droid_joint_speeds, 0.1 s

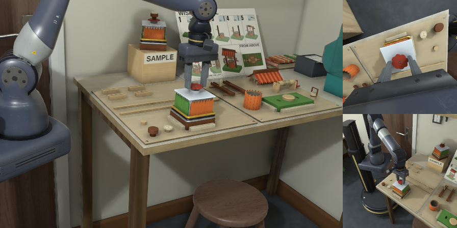R joints 43 35 71 -1 74 -109, 428 -341 125, 0 -2 -100, -92 39 -1, 44. Torso joints 444. Base. Camera -542 -953 507, 75 53 -39, 60 -79 7

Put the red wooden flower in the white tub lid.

[0.00, 0.03, 0.02, 0.00, -0.06, 0.00, 0.68, 0.000, 0.000, 0.000, 0.00]
